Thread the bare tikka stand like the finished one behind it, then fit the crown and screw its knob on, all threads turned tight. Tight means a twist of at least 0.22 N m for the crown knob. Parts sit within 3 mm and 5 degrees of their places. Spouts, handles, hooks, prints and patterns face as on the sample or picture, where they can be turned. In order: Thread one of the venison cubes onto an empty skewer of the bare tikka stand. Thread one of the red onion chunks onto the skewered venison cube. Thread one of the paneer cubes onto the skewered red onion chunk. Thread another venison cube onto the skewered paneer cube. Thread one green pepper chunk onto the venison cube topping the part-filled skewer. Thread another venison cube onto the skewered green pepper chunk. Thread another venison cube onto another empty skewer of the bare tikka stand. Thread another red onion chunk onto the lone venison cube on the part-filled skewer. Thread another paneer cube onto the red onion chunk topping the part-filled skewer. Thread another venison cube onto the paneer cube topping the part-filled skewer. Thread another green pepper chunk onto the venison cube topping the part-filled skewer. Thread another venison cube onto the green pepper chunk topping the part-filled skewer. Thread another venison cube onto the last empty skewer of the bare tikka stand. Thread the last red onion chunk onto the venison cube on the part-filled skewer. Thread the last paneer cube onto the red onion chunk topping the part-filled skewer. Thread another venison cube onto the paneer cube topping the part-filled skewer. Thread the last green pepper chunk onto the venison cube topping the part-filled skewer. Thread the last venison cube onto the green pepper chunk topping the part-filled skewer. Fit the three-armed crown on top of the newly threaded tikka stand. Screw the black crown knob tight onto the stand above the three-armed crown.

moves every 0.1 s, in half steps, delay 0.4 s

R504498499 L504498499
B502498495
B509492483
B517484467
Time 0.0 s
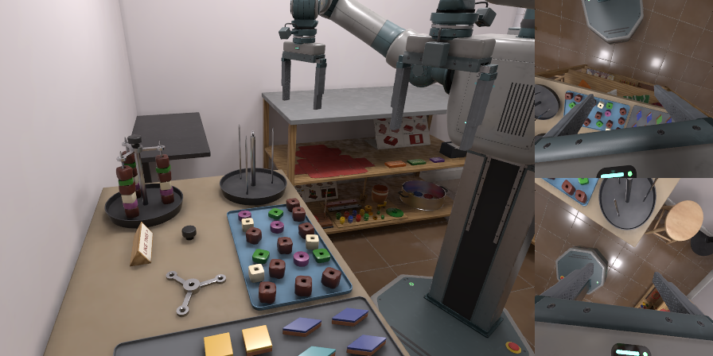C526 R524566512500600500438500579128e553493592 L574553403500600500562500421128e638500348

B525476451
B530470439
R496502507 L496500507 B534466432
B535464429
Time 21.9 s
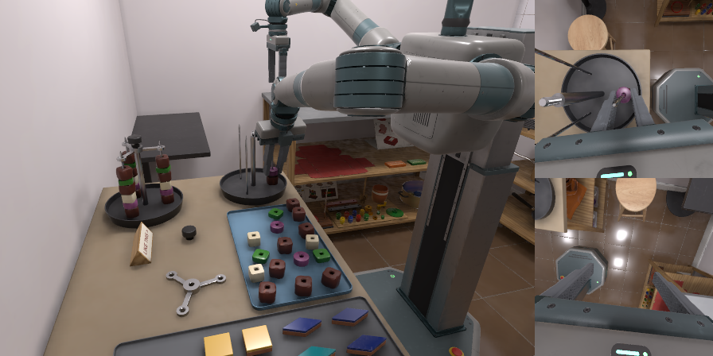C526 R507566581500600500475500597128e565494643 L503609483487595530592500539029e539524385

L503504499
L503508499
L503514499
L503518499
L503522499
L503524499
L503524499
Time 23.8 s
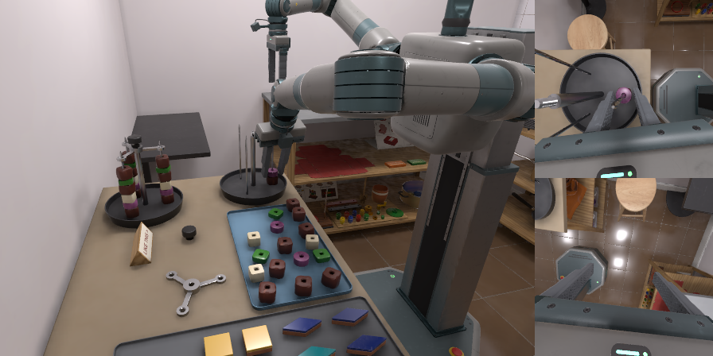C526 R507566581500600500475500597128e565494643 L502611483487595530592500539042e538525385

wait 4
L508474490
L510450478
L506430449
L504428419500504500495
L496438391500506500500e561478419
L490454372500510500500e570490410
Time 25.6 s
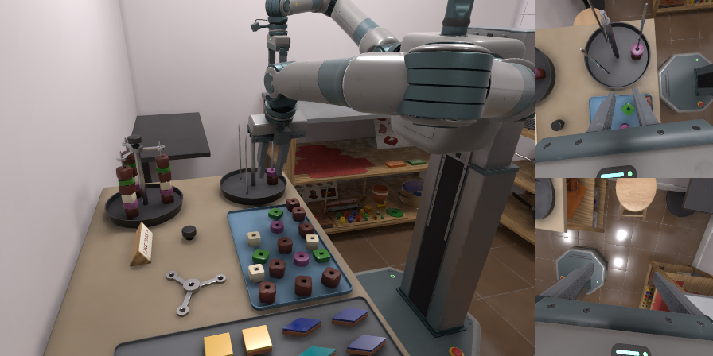C526 R507566581500600500475500597128e565494643 L499597447490594531595500531037e560523358

L482556395e521534482
L488550418499506502500e515532486
L493534451
hold
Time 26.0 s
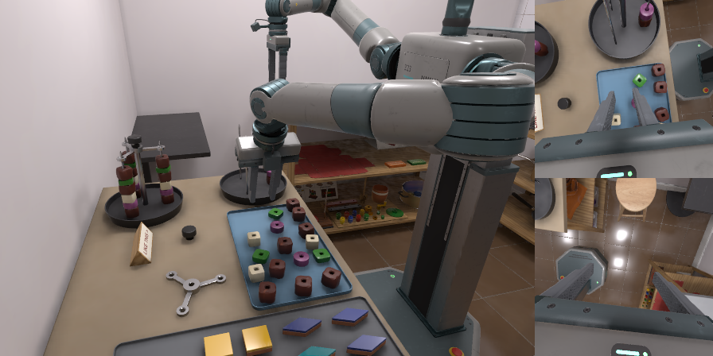C526 R507566580500600500475500597128e565494643 L494604425492594532597500525037e567530351

hold
L501500498
hold
hold
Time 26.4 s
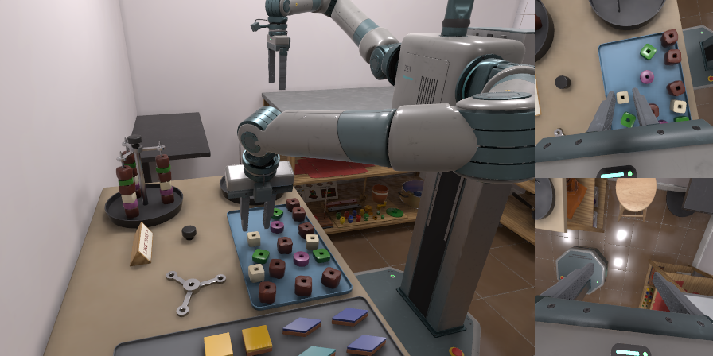C526 R507566580500600500475500597128e565494643 L492612412493594532598500521037e570534349

hold
hold
hold
L502496501
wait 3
L502500501
L502504501500502500500
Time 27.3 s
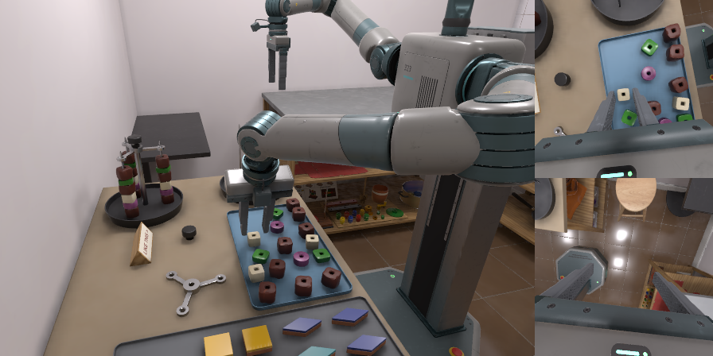C526 R507566580500600500475500597128e565494643 L492612412492594532598501522037e570534349

L502508501500504500500
L502512501
L502512501
L502514501500502500500
L503512499
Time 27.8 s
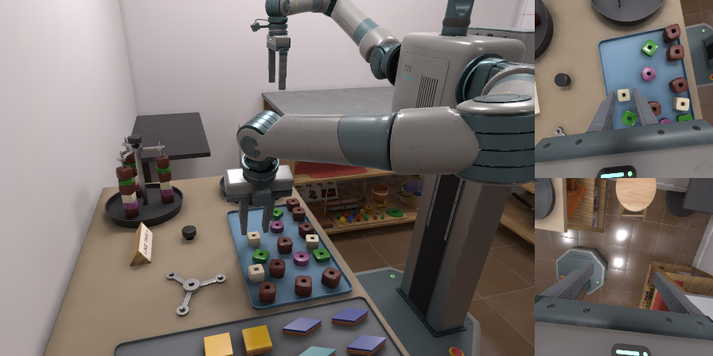C526 R507566580500600500475500597128e565494643 L491613412493594532598500521037e570534349

L503514499
L503512499
L503512499
L502512501
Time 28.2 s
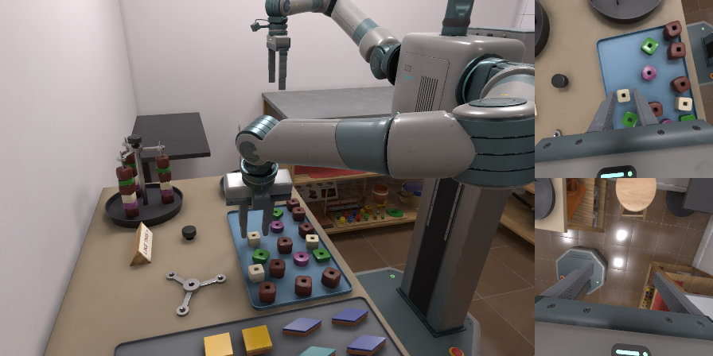C526 R507566580500600500475500597128e565494643 L491615412493594532598500519037e569536349

hold
hold
L503500499
L503500499500500500486
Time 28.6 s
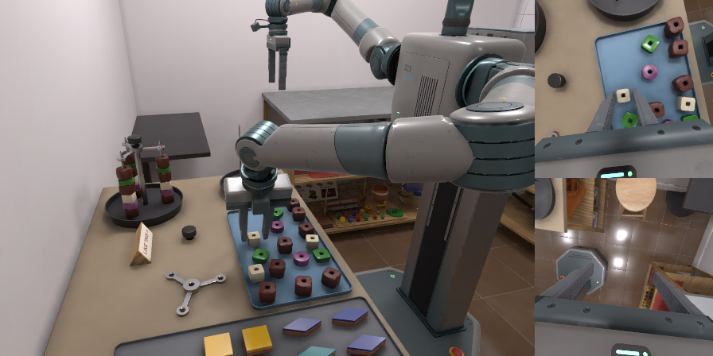C526 R507566580500600500475500597128e565494643 L491617412493594532598500519037e569537349

hold
hold
hold
hold
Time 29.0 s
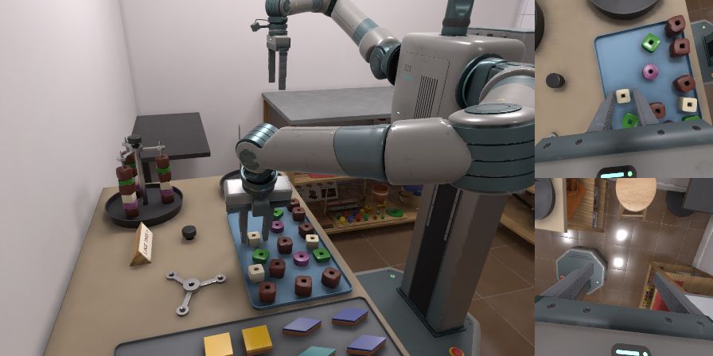C526 R507566580500600500475500597128e565494643 L491618412493594532598500519036e569537349

hold
L503476499
L503450503
L505422529
L510408558500498500500
L514402585e475444523
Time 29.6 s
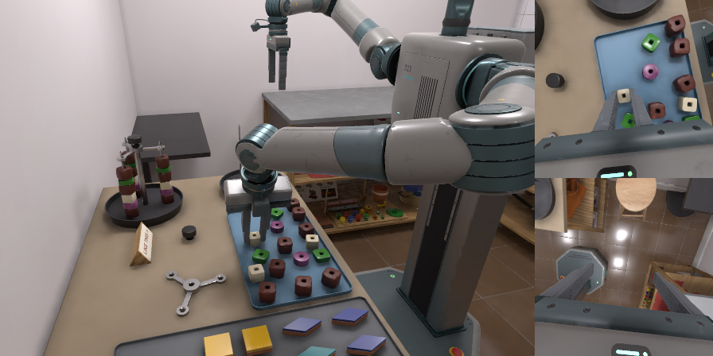C526 R507566580500600500475500597128e565494643 L492618412494594532598500519026e569537349

L514402597500496500500e466440533
L516404602e465438537
L516404602500496500500
L518406603501496498500
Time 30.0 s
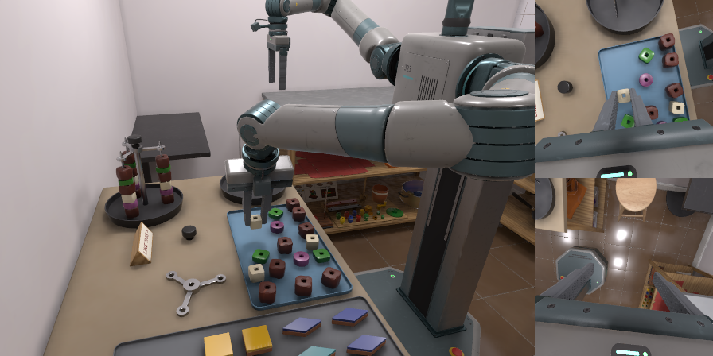C526 R507566580500600500475500597128e565494643 L492604419493594532598500520026e568530351

L519410606501496498500
L520416610500496500500
L523424615500496500500
L523432620502496501500e456444568
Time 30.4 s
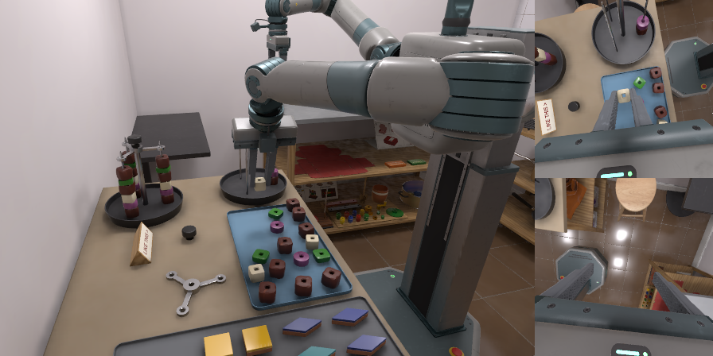C526 R507566581500600500475500597128e565494643 L495589436493595531598500522026e562520357

L524442624502496501500
L523452626502496501500
L523464626
L521476613
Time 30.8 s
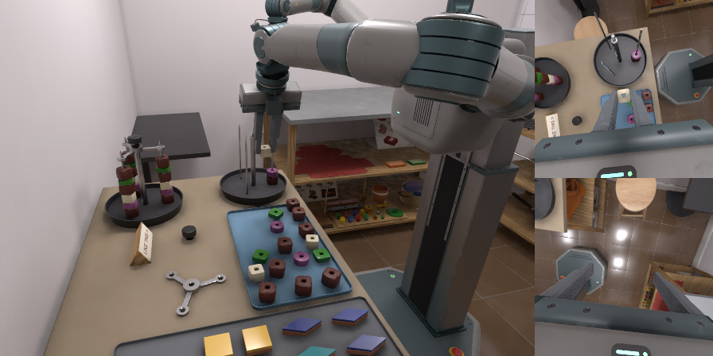C526 R507566581500600500475500597128e565494643 L498576455492595531597500524026e555511366

L518488590500498500500
L513494557
L508496528
L504498508502500501500
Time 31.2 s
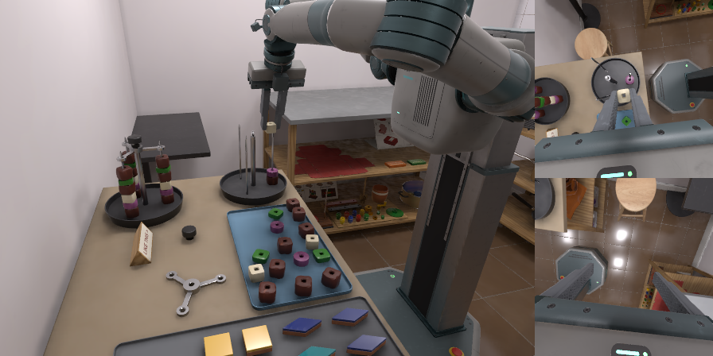C526 R507566581500600500475500597128e565494643 L501570475491595531596500526026e548503379

hold
hold
L503498499
L503500499
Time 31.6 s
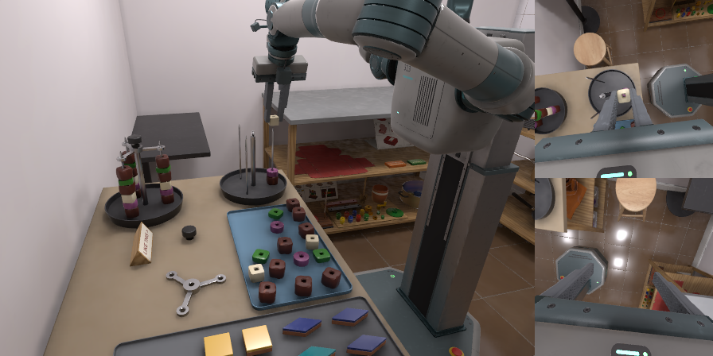C526 R507566581500600500475500597128e565494643 L503569483491595531596500527026e545502385

L503504499
L503512499
L503524499e496508501
L503540499
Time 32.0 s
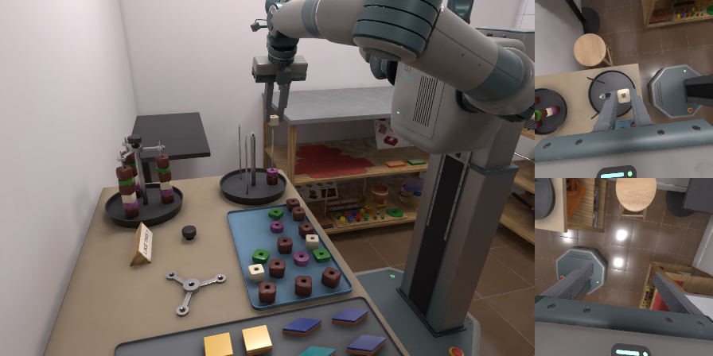C526 R507566581500600500475500597128e565494643 L503569483491595531596500527026e545502385

L504562499
L504586499
L503612497
L503628497
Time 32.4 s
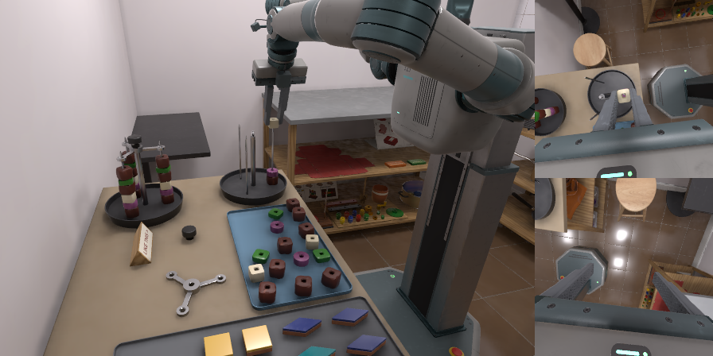C526 R507566581500600500475500597128e565494643 L502573483491595531596500527026e545503385

L504636495e475578506
L504622495e478568508
L503592497e485550506
L505558497e490534505
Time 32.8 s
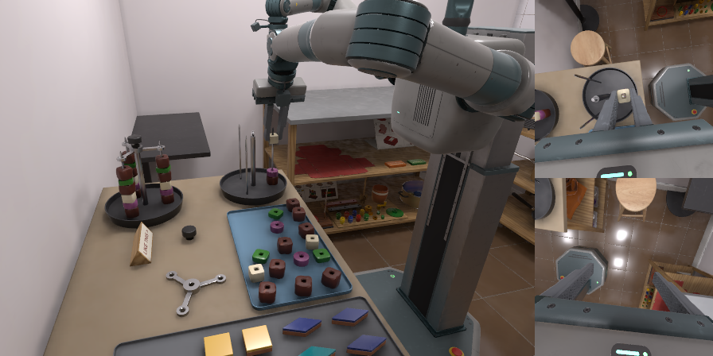C526 R507566581500600500475500597128e565494643 L502588483491594532596500527026e542511384

Le494518504
hold
hold
hold
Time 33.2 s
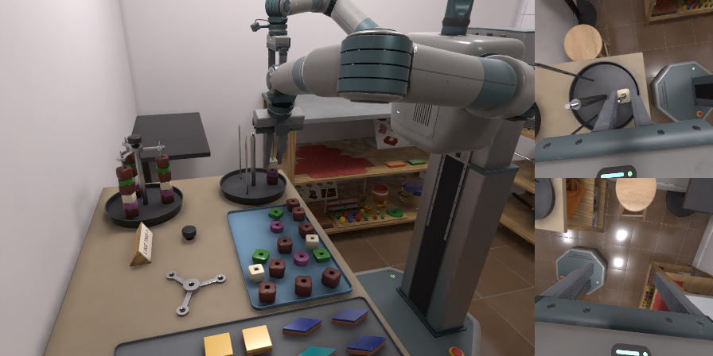C526 R507566581500600500475500597128e565494643 L502604483491594532596500527026e539520385

hold
L503502497
L503498497498500499510
L503496497
L503494497500500500500
hold
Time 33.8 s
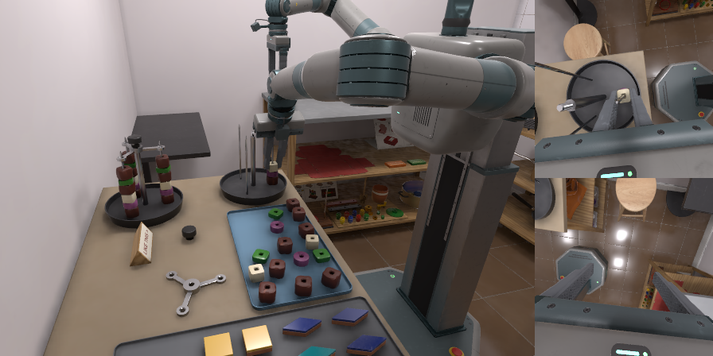C526 R507566581500600500475500597128e565494643 L502605483491594532596501527026e539520385

L503492497
L505474491
L509456480
L521452450500498500500
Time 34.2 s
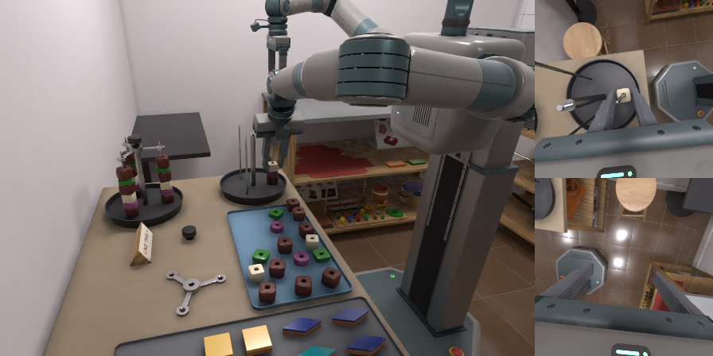C526 R507566581500600500475500597128e565494643 L503605483491595531596500527036e539520385

L535464421500494500505e551478431
L548492396500492500500e566492410
L552518382500490500500e575506401
L552546382501488498500
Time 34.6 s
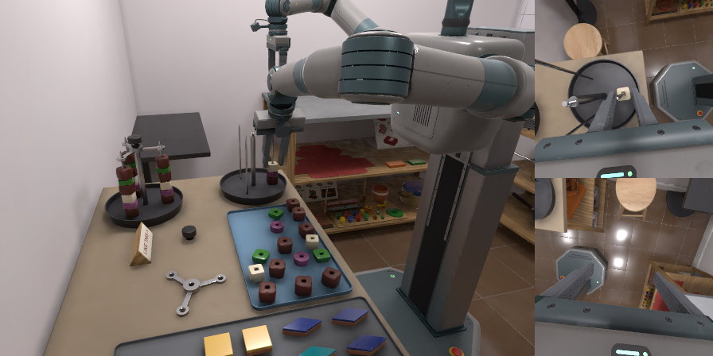C526 R507566581500600500475500597128e565494643 L503600481491594532596500527036e542517382

L547564391501488498500
L539572414501490498500
L529566438
L520546465498496499500
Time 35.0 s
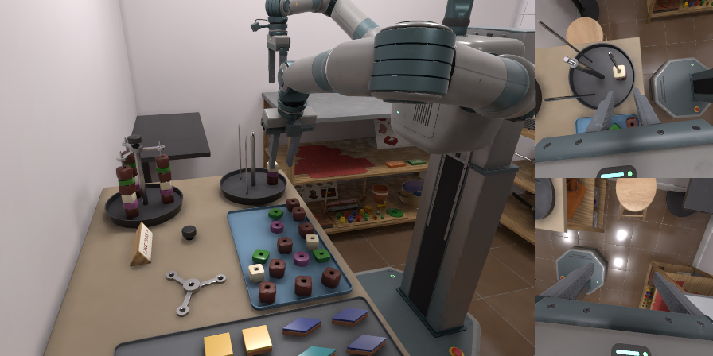C526 R507566580500600500475500597128e565494643 L510599465489594531595501531041e553517366

hold
hold
hold
hold
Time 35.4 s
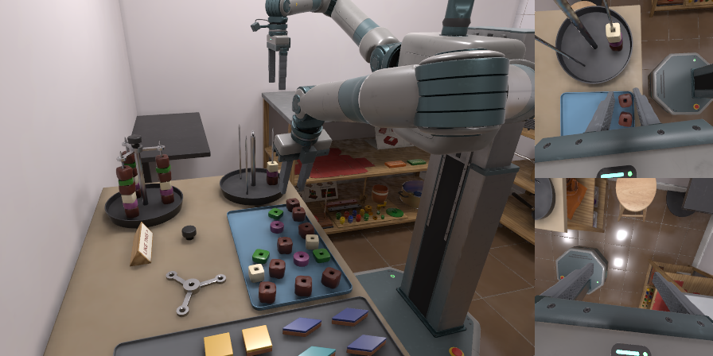C526 R507566580500600500475500597128e565494643 L516610451488594531593500536041e561525357

hold
L501500498
L501506498
L501510498
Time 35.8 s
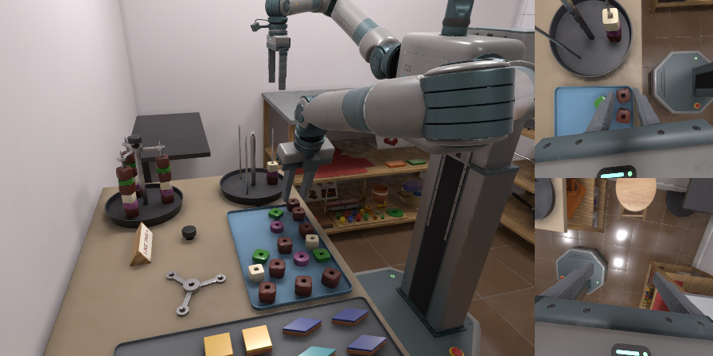C526 R507566581500600500475500597128e565494643 L516612450488595530593500537041e561525356

L503512499
L503512499
L503512499
L503512499
L503514499
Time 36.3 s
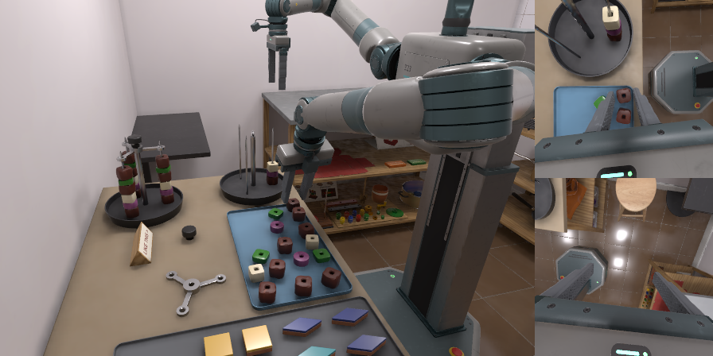C526 R507566581500600500475500597128e565494643 L516614450488595530593500537041e561526357

L503514499
L503514499
L503510499e497502501
hold
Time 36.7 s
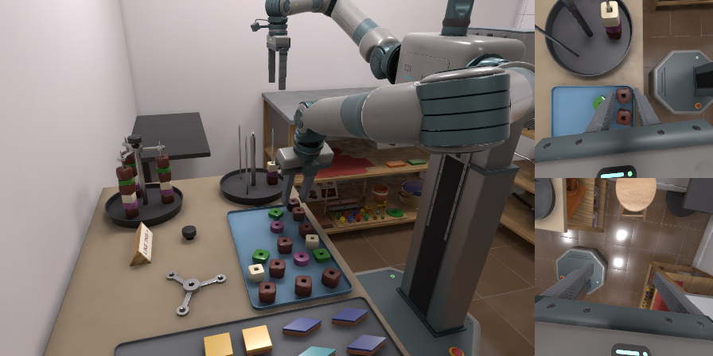C526 R507566581500600500475500597128e565494643 L516616450488595530593500537041e561528357

hold
hold
L503498499500500500486
L503500499
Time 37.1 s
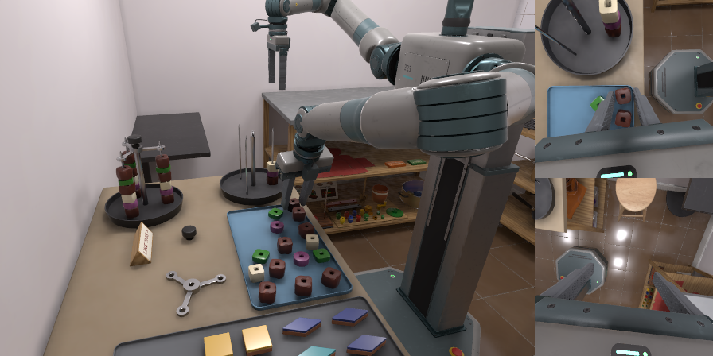C526 R507566581500600500475500597128e565494643 L516618450488595530593500537041e560528357

hold
hold
hold
hold
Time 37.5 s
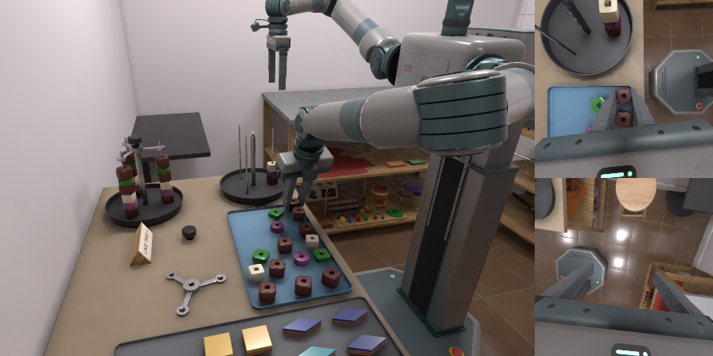C526 R507566581500600500475500597128e565494643 L516618450488595530593500537029e560528357

hold
L503476499
L501452503
L494420517
L487400533e485440525
L479386550e477428537
L477382556
L477380556500498500500
